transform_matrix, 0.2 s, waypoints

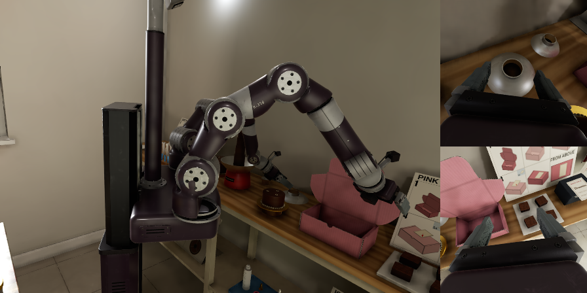R 615 -232 244, 76 26 -60, 33 -94 0, 94. L 599 342 83, 81 -13 -57, -16 -99 0, 92. Base. Camera -36 -832 543, 22 95 -23, 98 -21 7
right matrix: 0.562 0.329 0.759 0.615 0.197 -0.944 0.264 -0.232 0.803 0.001 -0.596 0.244; gripper: 0.094
left matrix: 0.560 -0.162 0.812 0.599 -0.092 -0.987 -0.133 0.342 0.823 -0.001 -0.568 0.083; gripper: 0.092
base: 0.000 0.000 0.000

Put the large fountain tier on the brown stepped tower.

right matrix: 0.562 0.329 0.759 0.615 0.197 -0.944 0.264 -0.232 0.803 0.001 -0.596 0.245
left matrix: 0.558 -0.170 0.812 0.618 -0.090 -0.985 -0.145 0.339 0.825 0.008 -0.565 0.064
